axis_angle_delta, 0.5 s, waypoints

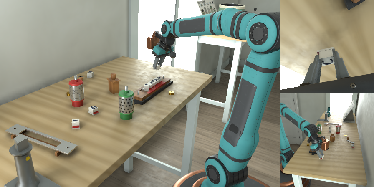R 567 -237 51, 38 -10 -92, 25 97 0, 26. Camera -145 943 518, 52 -74 -42, -82 -58 2

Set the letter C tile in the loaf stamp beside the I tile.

position: -4.5 12.5 5.0; rotation: 0.35 -0.07 -0.93 32.2; gripper: 2.0
